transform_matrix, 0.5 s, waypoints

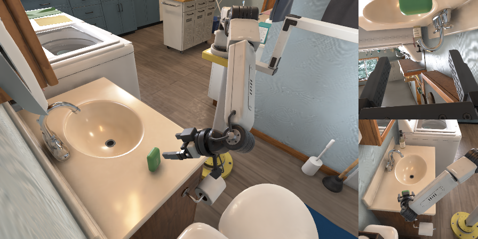R 665 196 155, 24 -80 -54, 96 29 0, 68. Camera 912 435 565, -55 -49 -67, -68 74 2
matrix: -0.158 0.957 0.245 0.665 0.520 0.291 -0.803 0.196 -0.839 0.000 -0.543 0.155; gripper: 0.068

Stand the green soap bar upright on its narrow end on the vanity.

done
